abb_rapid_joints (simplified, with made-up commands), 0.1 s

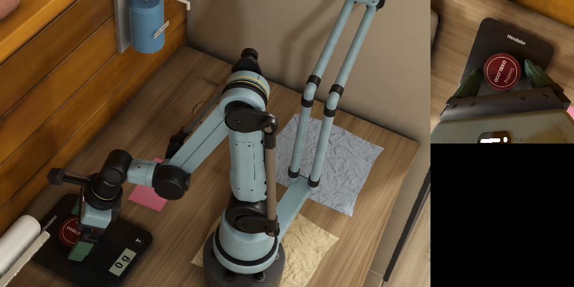R joints -17 7 154 7 67 162, 302 119 39, 34 23 -91, 55 -83 0, 94. Camera -280 694 1206, 30 -59 -75, -87 -50 4
MoveAbsJ [-17.0,6.8,153.6,7.5,67.2,161.9], v10, fine, tool0;
g_MoveTo 94.0;

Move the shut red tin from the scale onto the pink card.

MoveAbsJ [-17.0,7.0,153.7,7.5,67.2,161.9], v10, fine, tool0;
g_MoveTo 64.0;
